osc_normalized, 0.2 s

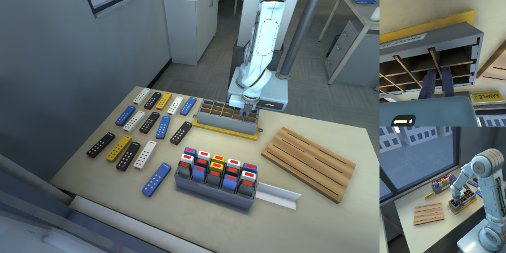R 423 10 76, 0 0 -100, 0 100 0, 13. Base. Camera 999 -17 624, -61 -26 -75, -33 94 -5

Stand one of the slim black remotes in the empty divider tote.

[-0.015, 0.000, 0.104, 0.000, 0.000, 0.000, 0.64, 0.000, 0.000, 0.000]
